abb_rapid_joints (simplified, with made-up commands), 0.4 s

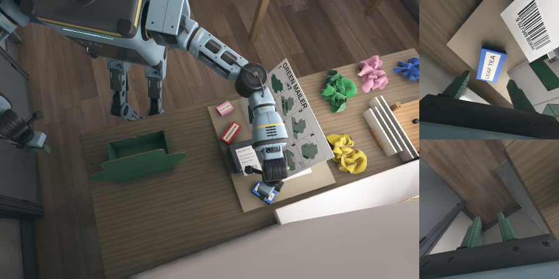R joints 100 36 -85 101 75 -88 62, 507 -158 111, 7 -1 -100, -6 100 -2, 34. L joints 89 72 -74 54 80 -71 49, 472 726 86, 10 18 -98, -91 41 -1, 77. Torso joints 435. Base. Camera 712 471 1095, -37 -1 -93, -19 98 7
T_ROB_R: MoveAbsJ [100.1,35.6,-84.8,101.3,74.8,-88.4,61.6], v10, fine, tool0;
T_ROB_R: g_MoveTo 34.1;
T_ROB_L: MoveAbsJ [88.9,72.2,-73.7,53.9,79.6,-71.3,48.6], v10, fine, tool0;
T_ROB_L: g_MoveTo 77.5;
Set_torso [435.0];
Set_base [0.0,0.0,0.0];

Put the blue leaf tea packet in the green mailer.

T_ROB_L: MoveAbsJ [84.1,68.3,-73.5,48.0,81.0,-66.0,46.7], v150, fine, tool0;
T_ROB_L: g_MoveTo 71.3;
Set_base [-0.1,-0.1,0.0];
